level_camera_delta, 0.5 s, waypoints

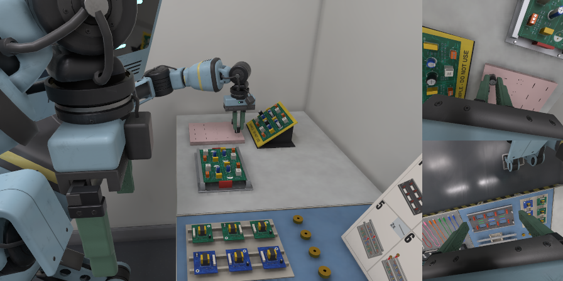R -99 223 250, 0 100 0, -10 0 100, 110. L 108 503 1076, 1 100 -1, -99 1 -14, 15. Base. Camera 570, 0 47 88, 100 -1 0

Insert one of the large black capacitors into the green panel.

R500500500 L481462389500432501493 B500500500
